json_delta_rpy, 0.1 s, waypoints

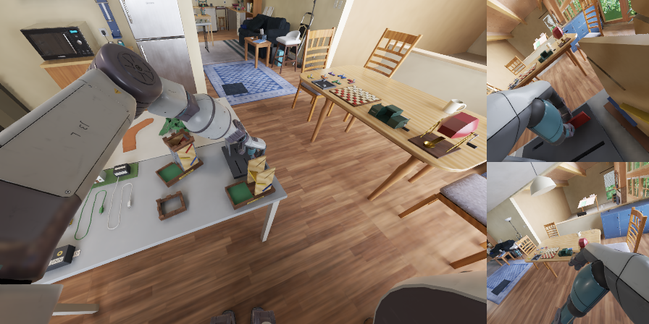R 338 -593 607, 72 31 -61, 36 -93 -5, 119, tips 21 -14 152, 30 130 154, 6 130 155. L 754 -127 57, 9 -2 -100, -28 96 -4, 0, tips 22 -47 152, 30 -67 154, 6 -67 154. Base. Head -4 48. Camera 127 -6 731, 66 -5 -75, -8 -100 0

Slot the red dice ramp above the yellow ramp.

{"right": {"position": {"x": -0.4, "y": 0.3, "z": 0.7}, "rotation": {"roll": 0.1, "pitch": 0.1, "yaw": -0.3}}, "left": {"position": {"x": -2.5, "y": -3.3, "z": 33.6}, "rotation": {"roll": -0.5, "pitch": 0.0, "yaw": 0.0}, "thumb": {"thumb_x": 2.0, "thumb_y": -15.8, "thumb_z": -5.4}, "index": {"index_x": -0.5, "index_y": 11.3, "index_z": -4.6}, "middle": {"middle_x": 0.2, "middle_y": 4.3, "middle_z": -2.3}}, "base": {"forward": 0.1, "left": 0.0, "turn_left": 0.0}, "head": {"pan": -0.7, "tilt": 0.0}}
